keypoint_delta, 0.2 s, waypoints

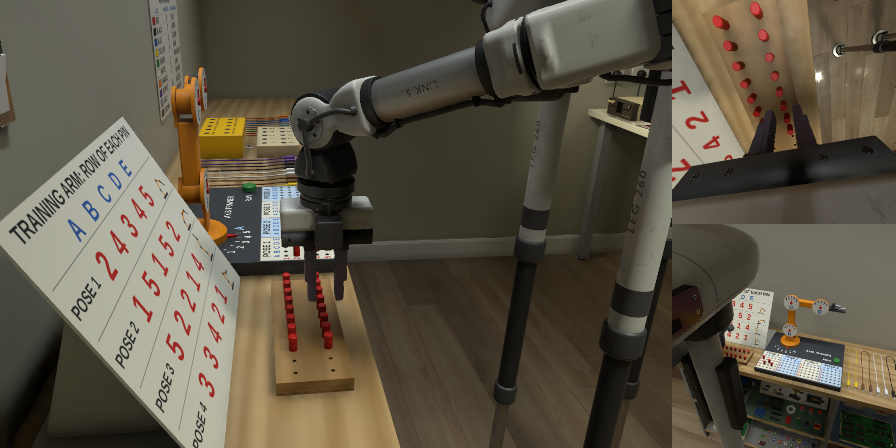R -10 358 660, 0 100 1, 99 0 11, 24. Camera 430, 0 37 93, 100 -1 0

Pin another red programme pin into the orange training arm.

R502503462501500500501500500
